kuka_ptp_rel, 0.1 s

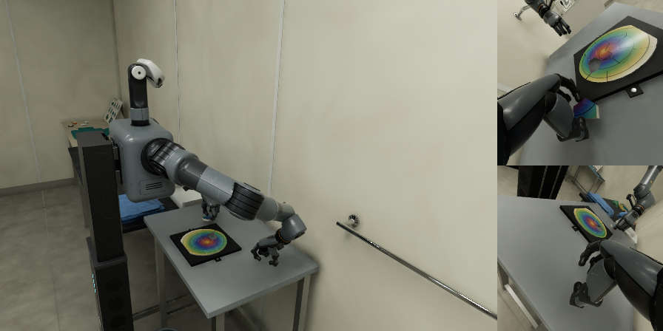R joints 39 75 -68 97 119 -61 -99, 424 -302 49, 0 0 -100, -34 94 0, 20, tips 17 21 108, 26 71 109, 6 44 75, -13 41 66. L joints 44 73 -91 121 61 -19 -13, 396 148 35, 1 0 -100, -25 97 0, 17, tips 15 -23 109, 26 -67 109, 6 -45 64, -14 -43 57. Torso joints 805. Base. Camera -241 -1179 854, 51 79 -34, 85 -53 4

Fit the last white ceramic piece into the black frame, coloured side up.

R: PTP_REL {A1 -0.03, A2 0.11, A3 -0.01, A4 0.21, A5 -0.05, A6 0.11, A7 0.09}
R: GRIP(20.1)
L: PTP_REL {A1 2.96, A2 -3.25, A3 -0.30, A4 -1.39, A5 9.22, A6 -3.92, A7 -12.34}
L: GRIP(2.0)
